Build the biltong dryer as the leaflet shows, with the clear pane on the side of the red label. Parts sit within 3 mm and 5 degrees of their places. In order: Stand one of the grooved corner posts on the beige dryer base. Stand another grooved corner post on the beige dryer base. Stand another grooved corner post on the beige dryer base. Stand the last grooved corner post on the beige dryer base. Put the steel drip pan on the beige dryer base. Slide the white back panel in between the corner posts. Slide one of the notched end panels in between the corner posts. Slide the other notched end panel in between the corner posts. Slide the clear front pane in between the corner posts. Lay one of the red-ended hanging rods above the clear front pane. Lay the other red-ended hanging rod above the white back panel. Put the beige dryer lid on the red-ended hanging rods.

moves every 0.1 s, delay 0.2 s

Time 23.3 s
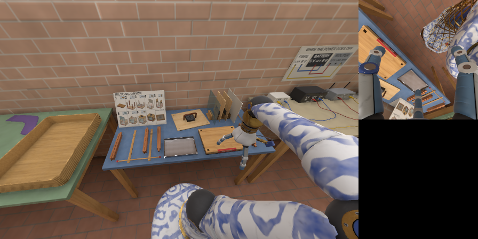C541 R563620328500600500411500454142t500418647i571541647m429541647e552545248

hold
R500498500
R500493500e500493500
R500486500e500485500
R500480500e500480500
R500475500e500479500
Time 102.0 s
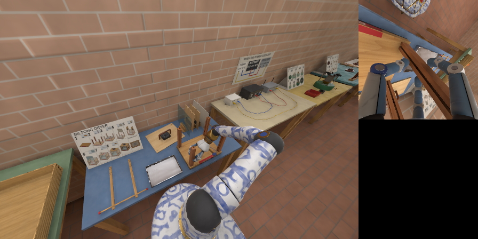C541 R522689362443577471432436464045t500469646i526515646m473515646e582594317

R515481507
R516481506
R520478505
R524474504t500503500i498499500m502499500
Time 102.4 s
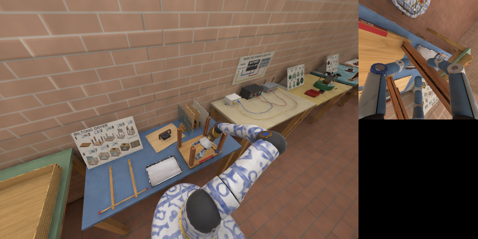C541 R527683364443577471432436464045t500469647i527515646m473515646e582591316

R521471503501499500500t500508500i493496500m507496500
R514466504503496499500t500511500i490495500m510495500e499485491
R498456506507490498500t500508498i490495497m509495497
R483447507510485498500t500501500i499500500m501500500
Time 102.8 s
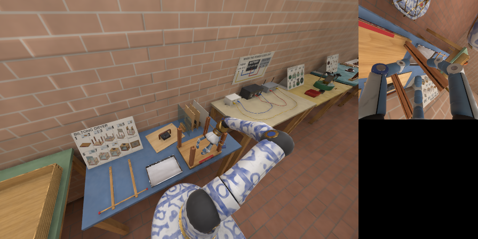C541 R536672365443577472432436463040t500473647i524514646m475514646e583586311

R476443508512483497500t500502501i499499501m502499501
R473447509512482497500t500509497i490494496m510494496
R466469507512480497500t500501500i500500501m500500501
R459497505511480497500t500499501i501501501m499500501
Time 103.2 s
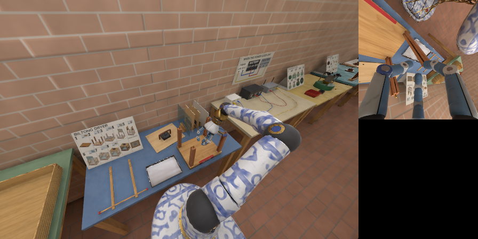C541 R532650368452584474439447442026t500479647i518511646m482511646e577573308

R455521503510480497500t500496502
R453536501510480497500
R451542500509480497500e483513530
R451542500509480496500e478515533
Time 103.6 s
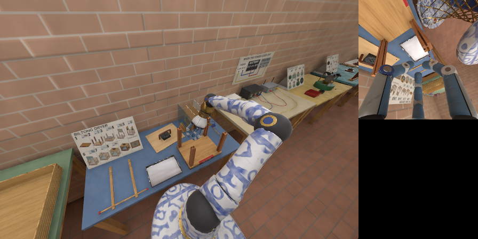C541 R515647371465590476458462418021t500481647i516510646m484509646e569568314

R452542500509480496500
R451543500508480496500
R451543501508480496500
R451543501507480496500
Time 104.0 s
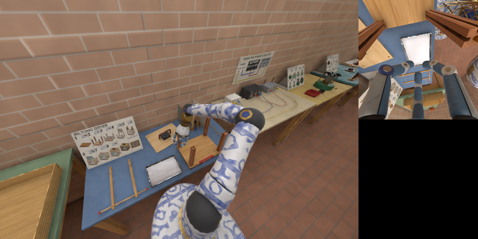C541 R494665371478595478485475405022t500481647i516510647m484509646e559574329

R452543500506480495500
R454544500506479495500
R462547497505480495500
R472551494504481495500e458533517
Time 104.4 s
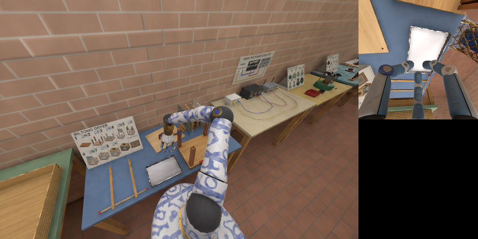C541 R472685372491598482514483402022t500481647i516510647m484509646e539584345

R483542495503485496500e470528511
R491529496502490497500e480519506
R496515497
R499504499501499500500
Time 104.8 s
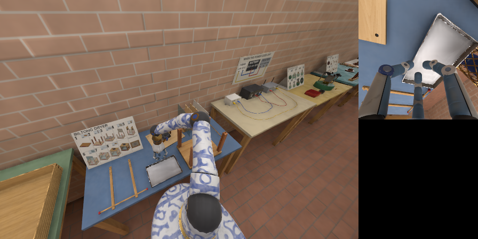C541 R460705370503599485540485409022t500481647i516510647m484509646e521598353

hold
hold
hold
R501508501
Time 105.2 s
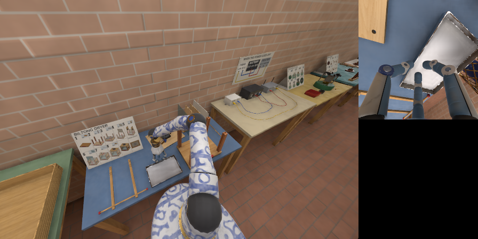C541 R459709369505599487543486411022t500481647i516510647m484509646e518600354

R502515501
R501516501
R501514501
R500514500
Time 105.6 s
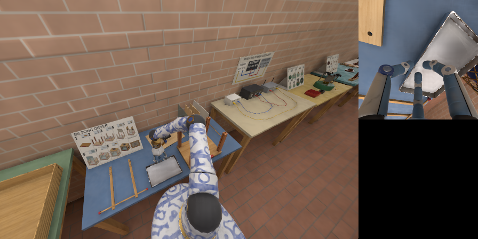C541 R459713370505599486543486411022t500481647i516510647m484509646e518602354

R500513500501499500500
R500507499
hold
R500500500
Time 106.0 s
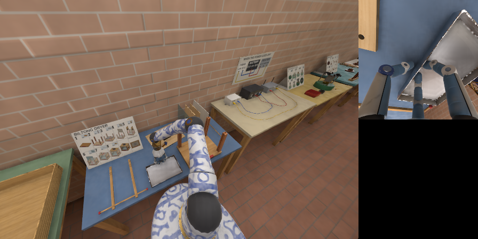C541 R459719370505599487544486411022t500481647i516510646m484509646e516606355

hold
Rt500505500i496497500m504498500
hold
Rt500505500i496497500m504498500
R500501500t500505500i496497500m504498500
Rt500505500i496497500m504498500
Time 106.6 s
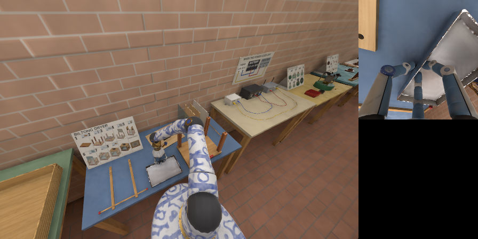C541 R459719370505599487544486411016t500484647i514508647m486508647e516606355

Rt500505500i496497500m504497500
Rt500506500i495497500m505497500
Rt500500499i495497500m500500499
Ri494496499m499500499
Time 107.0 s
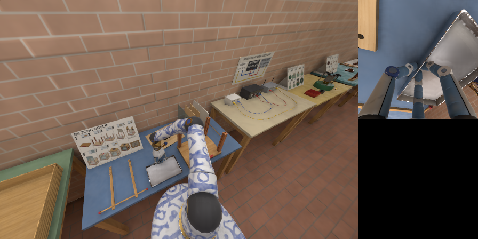C541 R459719370505599487544486411008t500489647i511507647m490506647e516606355

Rt500504498i497498498m503497498
Rt500516493i484490489m517489490
Rt500526485i473483477m529483478
Rt500531478i467478467m533479469
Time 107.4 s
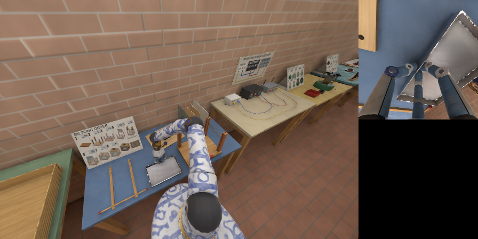C541 R459719370505599487544486411006t500489647i508506648m490506647e516606355

Ri468478468
hold
Ri470479469
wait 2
R500490499503500502500
R500479499507500503500
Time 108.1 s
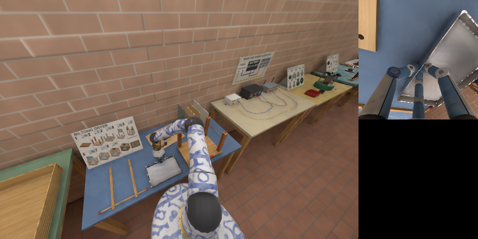C541 R459719370505599488544487411000t500493646i505505646m495505645e516606355

R501473499508500504500i469479468
R501471499508500505500e513470492
R501471499509500505500e512470490
R501472500510501505500
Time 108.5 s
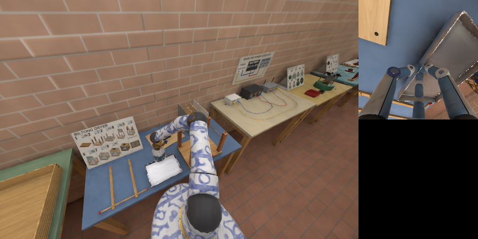C541 R459710370500600498544498410000t500493646i505506646m495506645e519597353

R499473503510500505500
R498475505509500505500
R497476506510500505500
R497477507510500505500
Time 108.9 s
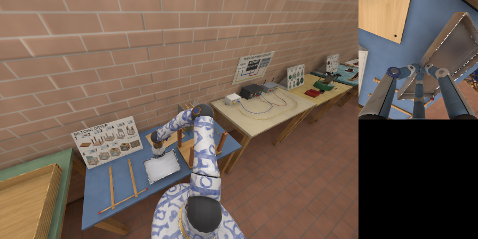C541 R459698371492599515543517411000t500494646i505507646m495507646e522583348

R497477507510500505500e505481489
R497476507510500505500
R497472505508500504500
R497467503505500503500
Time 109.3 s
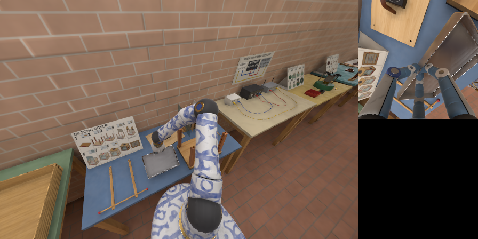C541 R457688375484594531541535416000t500494646i505507646m495507646e524573342

R499460502
R501454501e509473474
R500451500500500500500e512476474
R500450500e513479475
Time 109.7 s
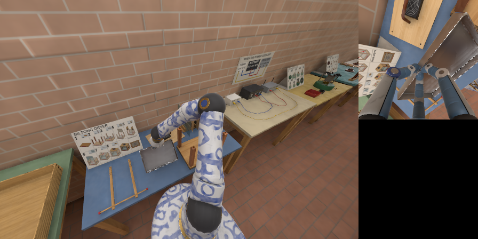C541 R456671377481591538539542418000t500494646i505507646m495507646e525562334

R500450501e513483477
R500450501e513487480
R500450501e513490482
R500452500e511492484
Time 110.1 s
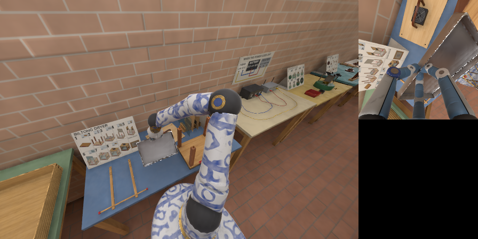C541 R456649377481590538539543419000t500494646i505507646m495507646e530552322

R500461500e508495489
R499471500
R499484501
hold
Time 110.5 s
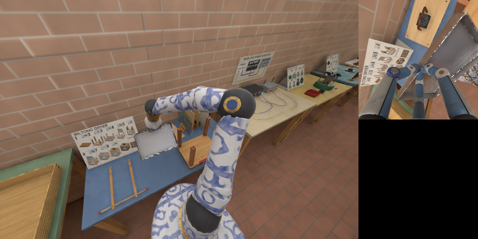C541 R456631377480590538539543419000t500494646i505507646m495507646e535548315

hold
hold
hold
B500497500
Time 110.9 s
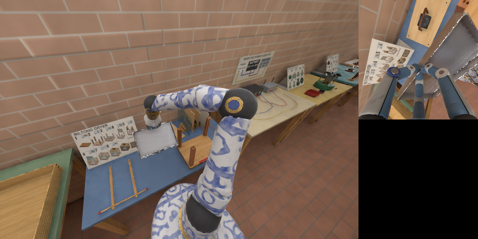C541 R456628377480591537539542418000t500494646i505507646m495507646e536547314

B500491500
B500484500
B500478500
B500472500
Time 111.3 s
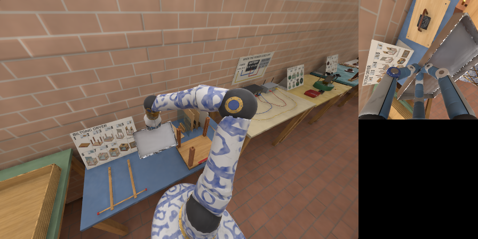C541 R456628377480591537539542418000t500494646i505507646m495507646e535547314

B500467500
R501500500 B500461500
B500456500
R501499500 B500452500
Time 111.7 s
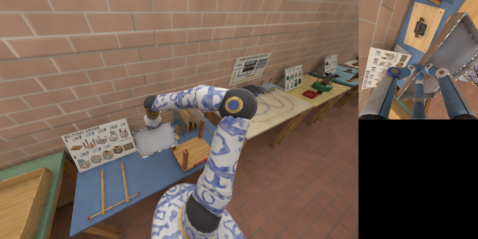C541 R456628377480591537539542418000t500494646i505507646m495507646e534547313

B499450500
B499447500
B500445500
B500443500
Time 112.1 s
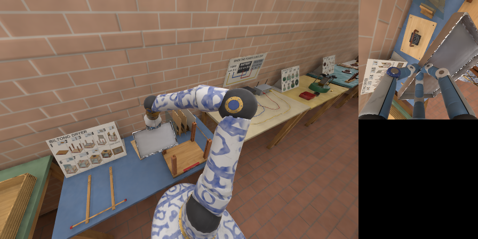C541 R456628377480591537539542418000t500494646i505507646m495507646e533547313

B500444500
B500445500
B500445500
B500446500
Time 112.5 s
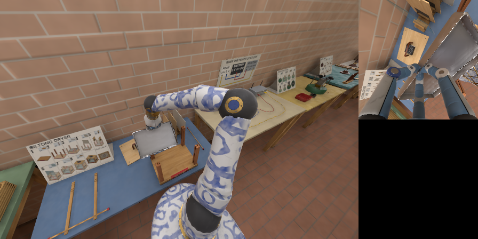C541 R456628377480591537539542418000t500494646i505507646m495507646e533547312

B500450500
B500453500
B499457500
B499463500
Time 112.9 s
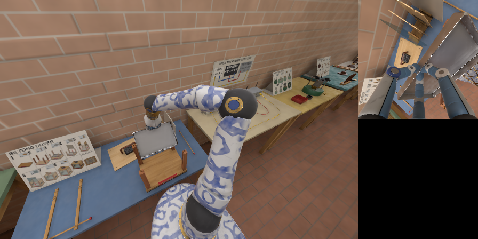C541 R456628377480591537539542418000t500494646i505507646m495507646e533547313

B500467500
B500473500
B500479500
B500486500
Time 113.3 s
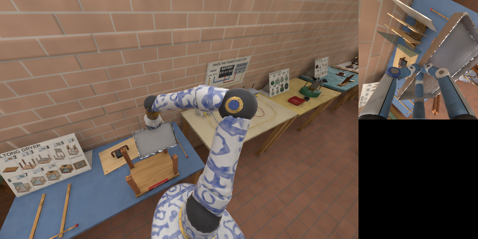C541 R456628377480591537539542418000t500494646i505507646m495507646e534547313

B500492500
hold
hold
hold
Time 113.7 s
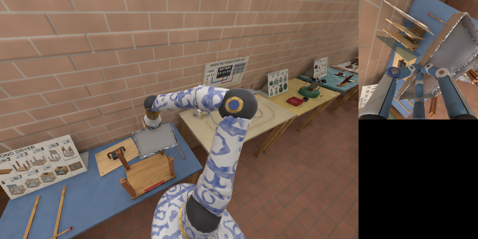C541 R456628377480591537539542418000t500494646i505507646m495507646e536547314

R493491495
R486482489
R478475483
R474470481500499500500
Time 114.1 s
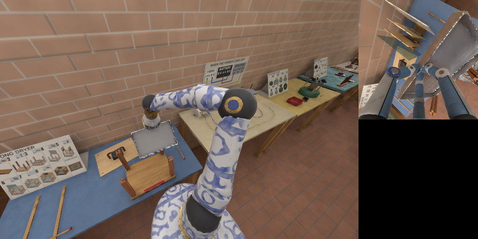C541 R454626375480591537539542418000t500494646i505507646m495507646e535547313

R473468480
R472470479
R471481478500500500500
R473497479501499500500
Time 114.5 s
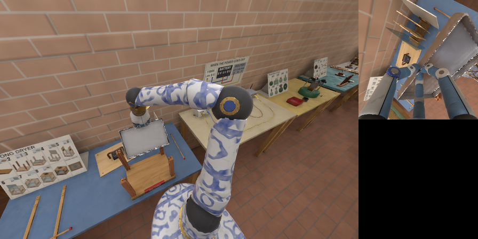C541 R443613367480590538540543419000t500494646i505507646m495507646e529543310

R484519486
R496538494
R503545499
R504546499500499500500
